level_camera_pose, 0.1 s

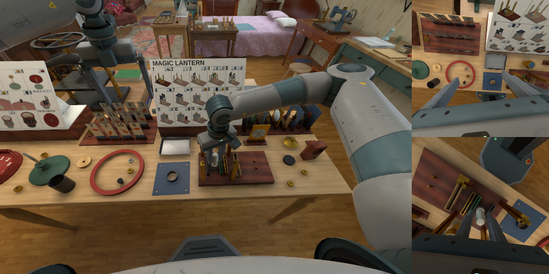R 38 529 329, -1 100 1, -90 0 -43, 38. L -258 299 431, 0 100 0, 97 0 25, 128. Base. Camera 607, 0 76 65, 100 0 0
R509632332499600501410500457038 L435575358500600500597500525128 B500500500

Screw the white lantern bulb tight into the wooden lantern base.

R509632332499600500454500411038 L436575358500600500597500525128
